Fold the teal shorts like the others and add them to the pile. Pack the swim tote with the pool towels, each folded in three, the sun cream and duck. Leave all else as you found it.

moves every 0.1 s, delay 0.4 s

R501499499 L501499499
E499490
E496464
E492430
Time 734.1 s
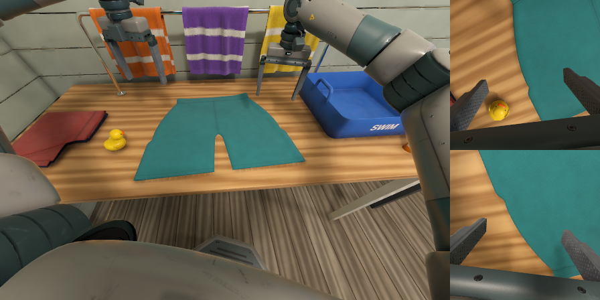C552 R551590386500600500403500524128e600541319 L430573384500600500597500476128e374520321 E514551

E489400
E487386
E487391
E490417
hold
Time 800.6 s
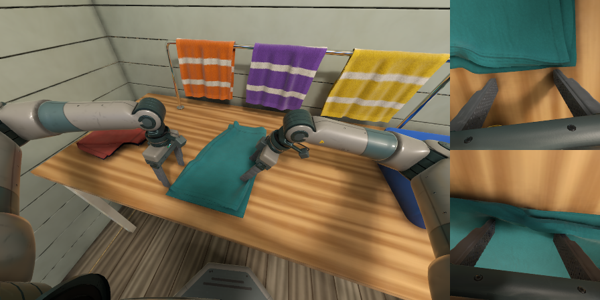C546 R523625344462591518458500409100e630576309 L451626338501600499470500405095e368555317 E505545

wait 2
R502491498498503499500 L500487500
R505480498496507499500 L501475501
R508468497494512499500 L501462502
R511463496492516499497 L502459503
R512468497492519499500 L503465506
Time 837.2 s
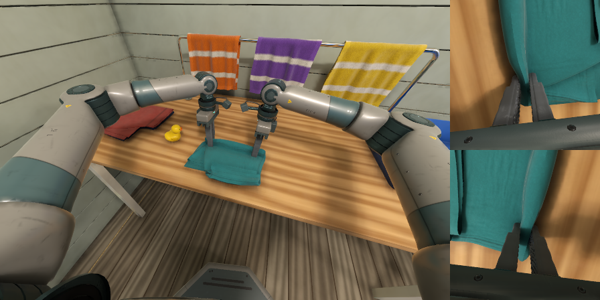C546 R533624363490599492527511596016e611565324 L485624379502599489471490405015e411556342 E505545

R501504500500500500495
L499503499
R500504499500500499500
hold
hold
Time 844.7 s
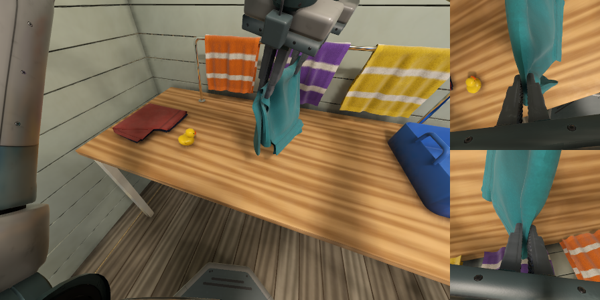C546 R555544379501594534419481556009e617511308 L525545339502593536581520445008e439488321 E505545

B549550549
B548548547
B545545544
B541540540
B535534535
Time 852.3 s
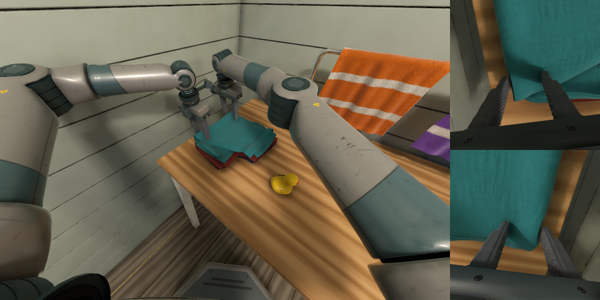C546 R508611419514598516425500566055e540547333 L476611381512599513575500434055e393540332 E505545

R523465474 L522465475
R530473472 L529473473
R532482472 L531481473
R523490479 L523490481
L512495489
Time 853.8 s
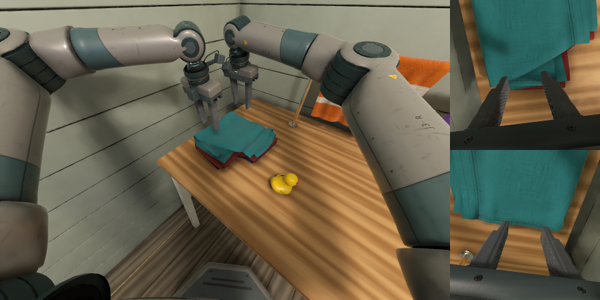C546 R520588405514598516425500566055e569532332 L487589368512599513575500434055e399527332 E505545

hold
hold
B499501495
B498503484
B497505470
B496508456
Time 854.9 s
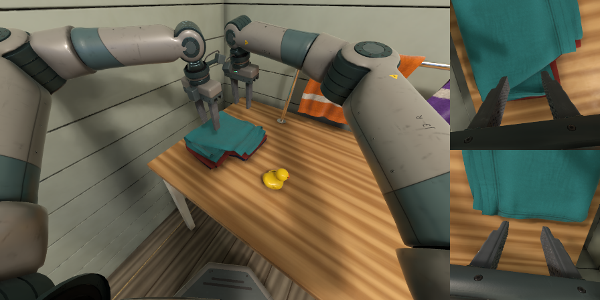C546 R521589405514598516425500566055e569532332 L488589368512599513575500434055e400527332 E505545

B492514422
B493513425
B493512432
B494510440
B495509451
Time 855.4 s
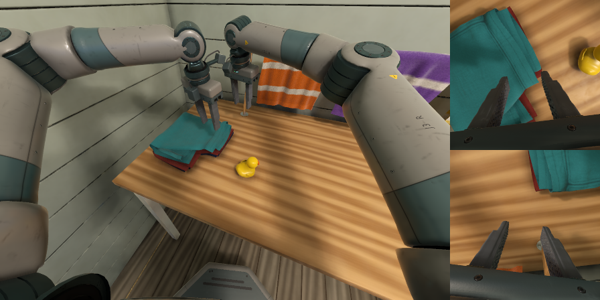C546 R521589405514598516425500566055e569532332 L488589368512599513575500434055e400527332 E505545

B496506463
B497504477
hold
hold
hold
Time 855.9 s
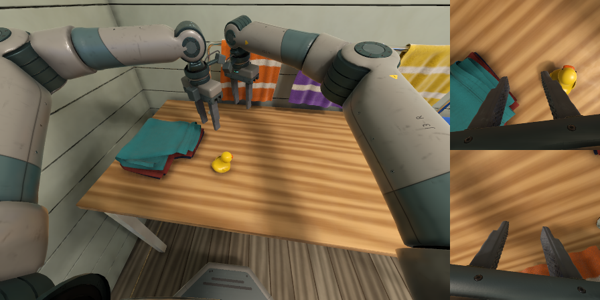C546 R521589405514598516425500566055e569532332 L488589368511599513575500434055e400527332 E505545

hold
hold
E499497
E495480
E488452
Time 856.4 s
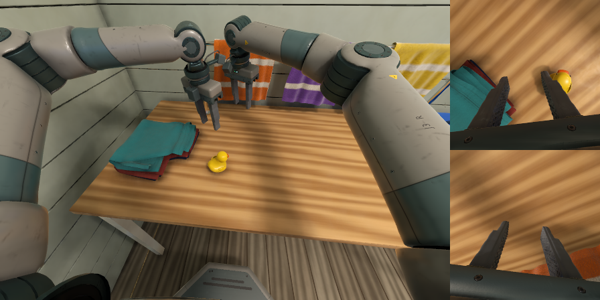C546 R521589405514598516425500566055e569532332 L488589368512599513575500434055e400527332 E505545

E482429
E481423
E485442
hold
hold
hold
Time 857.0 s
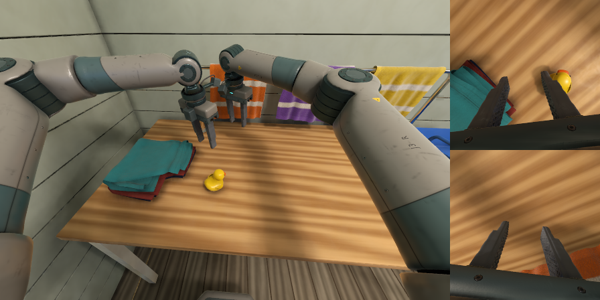C535 R512592405513598516422500562055e564536334 L481593366511599513578500438055e395531326 E502534

hold
hold
hold
R505497496500503503500 L498497502501500499500
R509495494500506506500 L495495506503501498500
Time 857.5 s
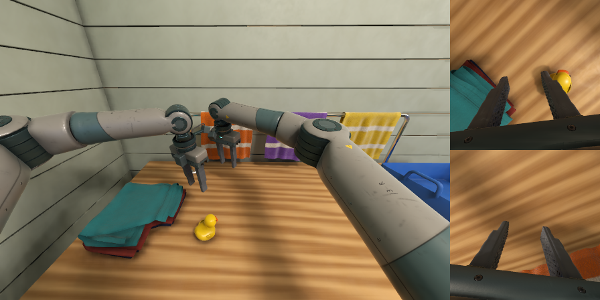C526 R505596405512598517419500559055e560539336 L476596365510599514581500441055e391534322 E500525

R515492492499510510500 L491491512505501496500
R519490490499512513497 L490489515506501495497
R522489490499514515500 L488487518507501494500
R522488490499515515500 L488487518508501494496
R522488491498516515500 L488487519508502494500
R521488492498516516497 L488487519508502494500
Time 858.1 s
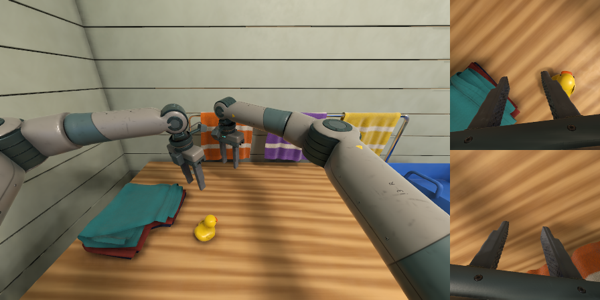C526 R509594403505599516425493566052e569539336 L473594368514597518580499440055e387535320 E500525

R521488494498516516500 L488487519507502494500
R520488495499515516500 L488487518508501494497
R519487496499515516500 L489486518508501494500
R519487496499515516500 L489487518508501493500
R519487497498515515500 L491486519508502493500
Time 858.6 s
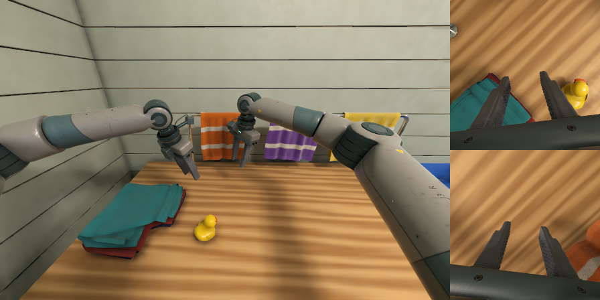C526 R518589400486598515446479582049e589541333 L468589377524593528578499438051e379538315 E500525

R518487498498515515497 L491487519507501494500e490505493
R517487499498515515500 L492486519507501494500
R517487500499516516500 L493486518508501494497
R517486500499516516500 L493486518508502494500
R516486501499515516500 L494486518508502494500
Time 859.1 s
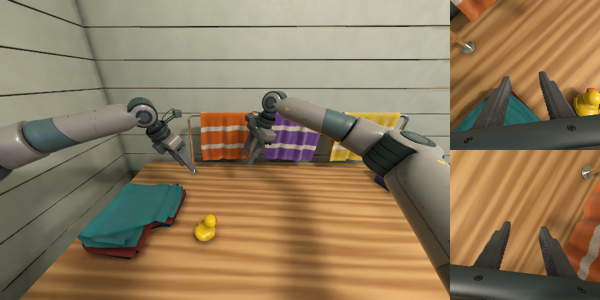C526 R526584399467593519472472592046e606544328 L463584385533587537577498436048e373541311 E500525

R515486502499515516500 L494486518508502493500
R516487504499515515497 L494486518508501493500
R515486505499515515500 L494487518508501493500
R515485506499515515500 L495485518508501494500
R515486508499516516500 L495485517508502494500
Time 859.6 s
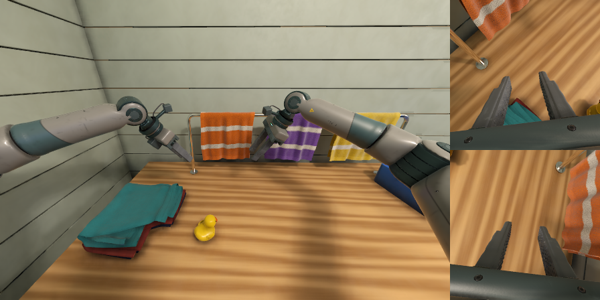C526 R533578400452584527500470595046e619549322 L460578394542579545575498434048e369544309 E500525

R515486510499516516500 L495486518507501494497
R515486511499516516500 L495486518507501493500
R514485512499515515500 L496486518508501493500
R514485513499515515500 L496485517508502493500
R513485514499515516497 L497485517508502494500e500506501
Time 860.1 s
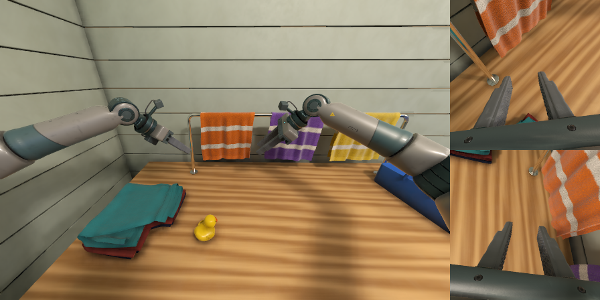C526 R539573403442572538529475592043e629554315 L457572402550569553574499432042e367548307 E500525

R514485515499515516500e511505490 L497485517508501494500
R514485516499515516500e509504492 L497486517508501494500
R513486516499515514500e506504495 L498486516507501494500
R511488515499513513500e504506497 L498487515506501495497
R508490512500511510500 L499489512505501495500
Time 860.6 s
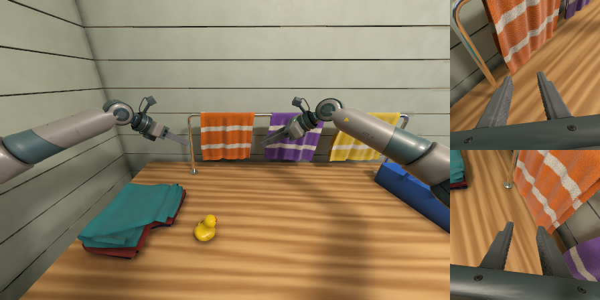C526 R545567409437559550554487583040e635557310 L456566410557558558572499430042e366551307 E500525

R506492509500508508500 L499493508504501496500
R504494504500505505500 L500495504
L499496501502500499500
hold
R500499499
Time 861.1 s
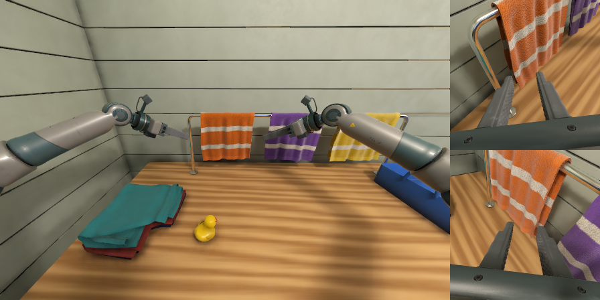C526 R550563416437548561569499572040e637559308 L455563416562548562571500429039e366554308 E500525

hold
hold
hold
hold
hold
hold
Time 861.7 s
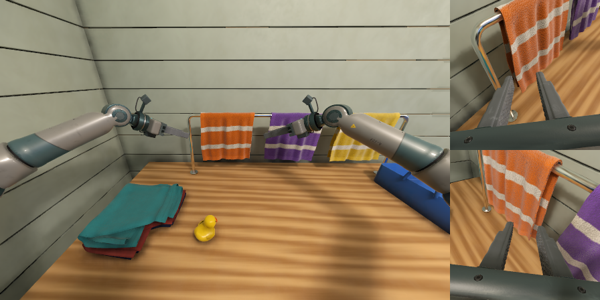C526 R550562416437547562571500571040e638559308 L455562417562547562571500429039e366554308 E500525

R499499499
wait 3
R496500503 L503501503
R492502509 L507504508
R487505518 L512508516
R484507525 L515511523
R482507528 L517512527
R482507529 L518511528
R483507529501501500500 L518509528500500500500
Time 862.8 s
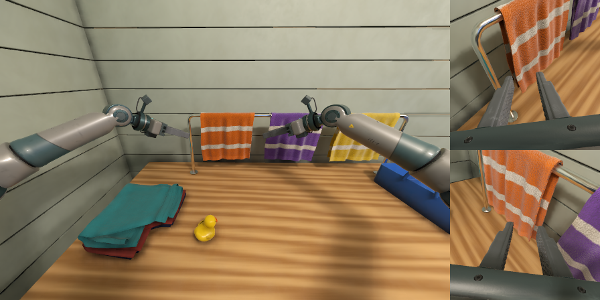C526 R548563419437547562571500571040e635559310 L456563419563547562571500429039e368555310 E500525

R485506529 L517509528
R487506528 L515508527
R488505526 L513506525
R491504521 L510504520
R493503515 L508503515
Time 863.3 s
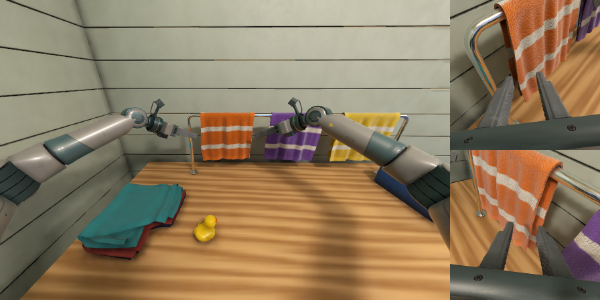C526 R541566431437547562571500571040e624560319 L463568430563547562570500429039e379558319 E500525

R496501508 L505501508
hold
hold
hold
hold
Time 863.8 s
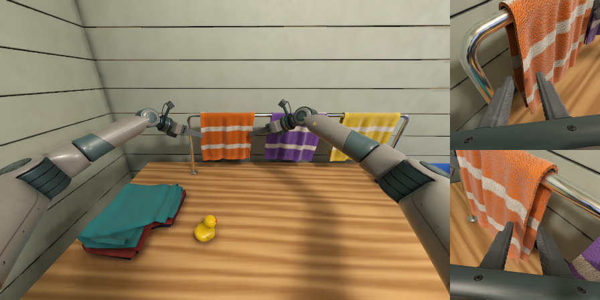C526 R537569441437547563571500571040e615561325 L468571440563547562570500429039e388559325 E500525

R498499499 L502499499
R495499498500500499500 L505499499
R491499498 L510499498
R488499498 L513499498e509496505
R486499498 L516499498
R486499497 L516499498
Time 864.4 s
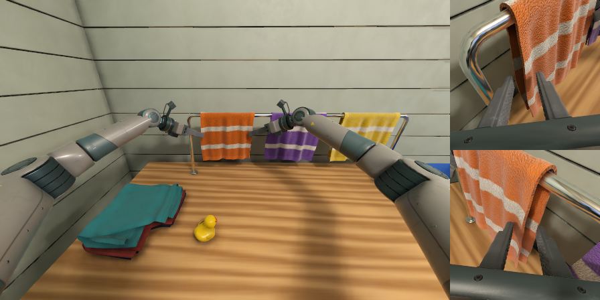C526 R536569441438546563571500570040e615561325 L469571441563547562570500429039e388559325 E500525

R487499497 L516499498
R488499497 L514498498
R490498497 L511498498
R492498498 L508498498
R495498498
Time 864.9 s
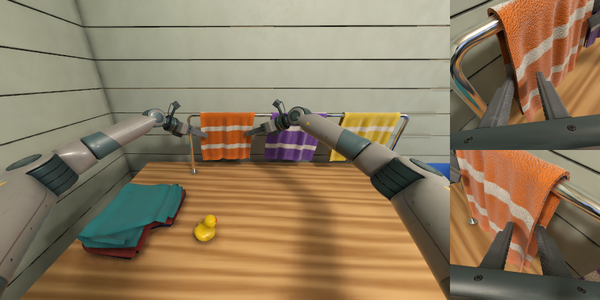C526 R531569441438547563571499570040e612560326 L475571441563547562570500429039e391557326 E500525

hold
hold
hold
hold
hold
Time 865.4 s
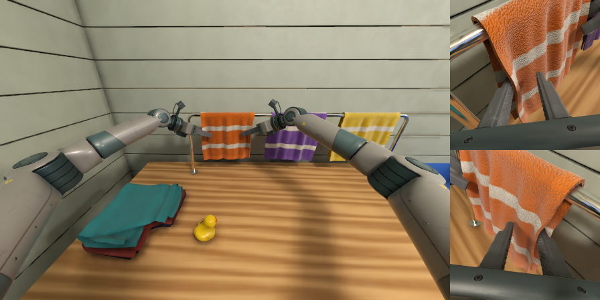C526 R527569441438547563571500570040e611560327 L479570440563547562570500429039e393557327 E500525

L500499498
hold
hold
hold
hold
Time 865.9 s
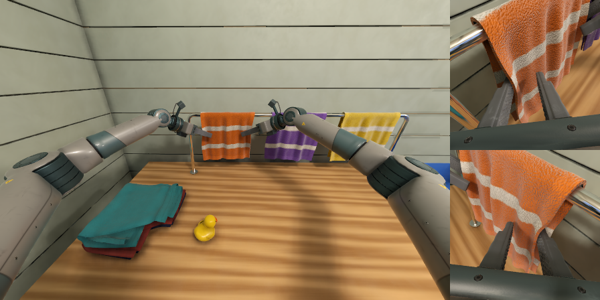C526 R527569440438547563571499570040e611560327 L479570440563547562570500429039e393557327 E500525

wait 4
R500499501500500500486 L500499501500499500487
R501500503500500500473 L499500503500499500474
R502500504 L499500504
R502501505500500500493 L498501505500500500487
R502501505500500500493 L498501505
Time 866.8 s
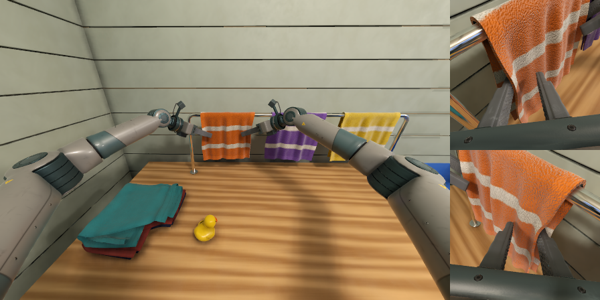C526 R527569441438547563571499570038e611560327 L479571440563547562570500429039e392557327 E500525

R502501504 L498500504
R501500502 L499500502
hold
hold
hold
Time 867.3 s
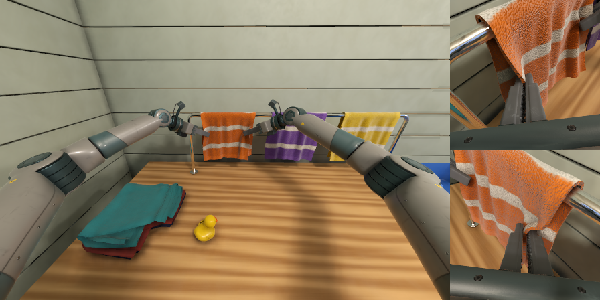C526 R528569443438547563571500570009e609560328 L478571443562547562571500429003e394558328 E500525

hold
hold
hold
hold
hold
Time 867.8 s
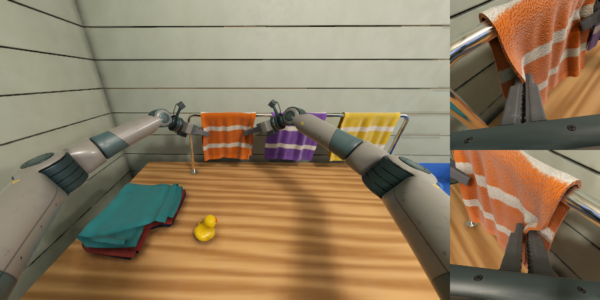C526 R529570444438547563571500570009e609560328 L478571443562547563571500429003e395558328 E500525

hold
hold
hold
hold
hold
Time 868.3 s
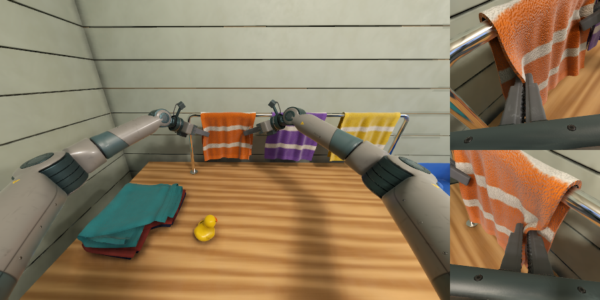C526 R528570444438547563571500570009e609560328 L478571443562547562571500429003e395558328 E500525

hold
hold
hold
R500496492 L500495492
R501492484 L499491485
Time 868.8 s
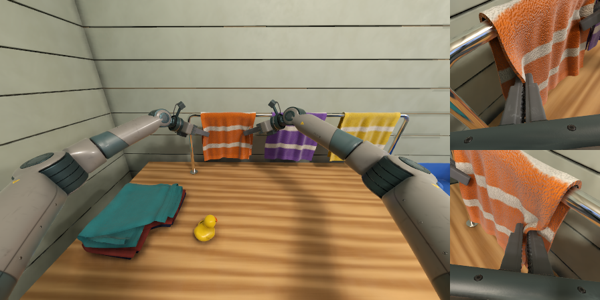C526 R528570444438547563571500570009e609560328 L478571443562547563571500429003e395558328 E500525

R501485474 L498485475
R502480467e521489488 L499479468501501500500
R501476466500499500500e520487487 L498475466
R501474468500499501500 L499473468500502500500e484486489
R501471472500498501500 L498470473500503499500e488486491
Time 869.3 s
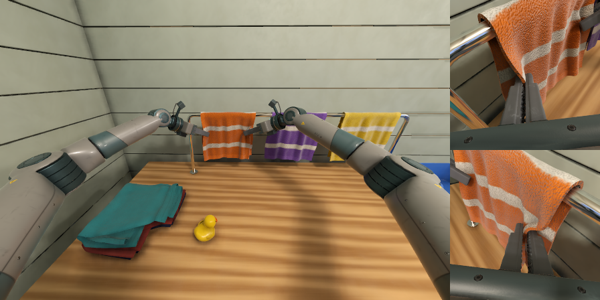C526 R529569441438547563571500570009e612559326 L477570441562547563571500430003e391556326 E500525

R501469475501497502500 L499468476501503498500
R501466478502496502500 L499464478502504498500
R501464479502496502500 L499462479502504498500
R501461481502496502500 L499459480502504498500
R501459482502496502500 L499458481502504498500
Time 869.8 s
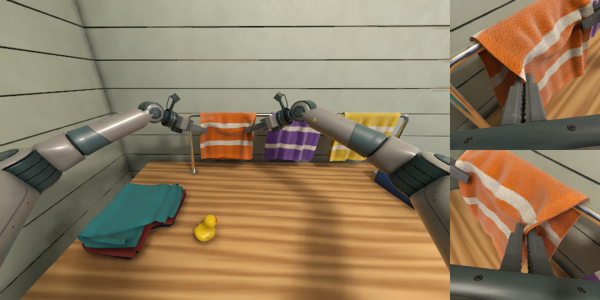C526 R529558428437546562570500571009e621554321 L477560428563546562570500428003e383550321 E500525

R501460483501496502500 L499458482502504498500e499485496
R501459483501497502500 L499457483502504498500
R501459484502497502500 L499458484501503498500
R500459484502497502500 L499458484502503498500
R500459485502497502500 L500459484502503498500
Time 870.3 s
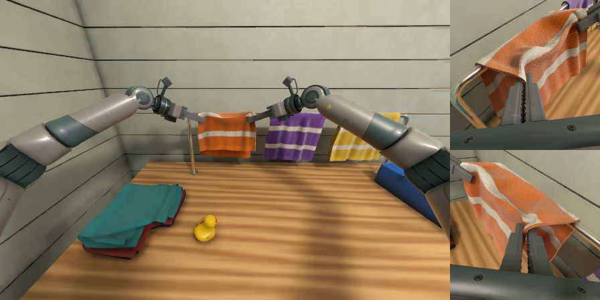C526 R530543420432543560566500575009e623549318 L476543420568543560566501425003e380545318 E500525

R500459485501497502500 L500459485502503498500
R500458485502497502500 L500459485501503498500
R500458486502497502500 L499458486501504498500e507483499
R500458486502497502500 L499457486502504498500
R500458486501497502500 L500458486502503498500
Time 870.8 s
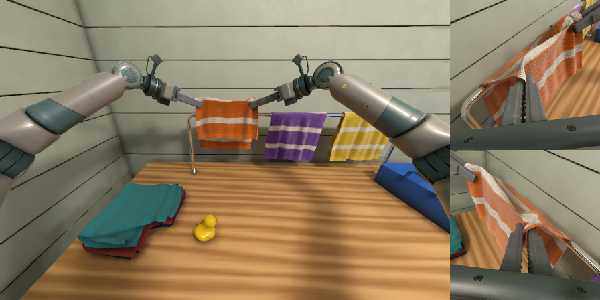C526 R530526414429540558563500578009e623542317 L476526414572539558563501422003e380539316 E500525

R501458486501497502500 L500458485502503498500
R500458486502497502500 L500459485501503498500
R500457485502497502500 L500457485501503498500
R500456485502497502500 L500456485502503498500
R500452484501497502500 L500452484502504498500e514477499
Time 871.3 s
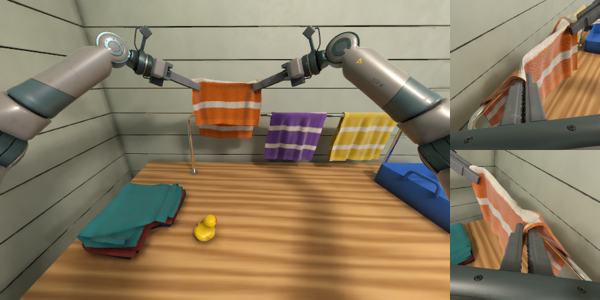C526 R530508409425536555559500581009e620534317 L476508409575536555559500419003e383531315 E500525

R500450484501497502500 L500450484502504498500
R500450484501497502500 L499449484501504498500
R501452483502497502500 L500453483501504498500
R500459482502497502500 L500460482501504498500
R501468481502497502500 L500468480502503498500
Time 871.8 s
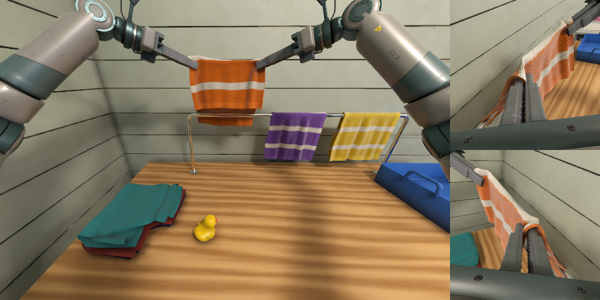C526 R530489403421533552555500583009e616525316 L476490403579533552555500417003e387522314 E500525

R500480478501496500500 L499479477501504499500
R500489474500495499500 L499489474500505500500
R500496469499494498500e507497493 L499497469499506502500e492498494
R500501465498494498500 L499501465499506503500e488499492
R500504459498494497500 L499503459499506503500e485501491
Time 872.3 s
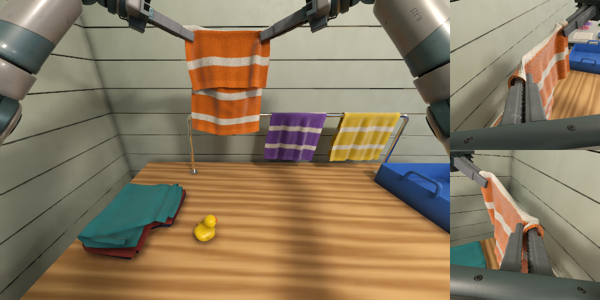C526 R530472396418530549551500586009e611517314 L476472396582530548551501414003e392514313 E500525

R500505454498494497500 L500505454498507503500e484503491
R500507454499494497500 L500508454498507503500
R500508457499495497500 L500509456498506503500
R500509464499495497500 L500509463499505503500
R500508471 L500507471499504502500
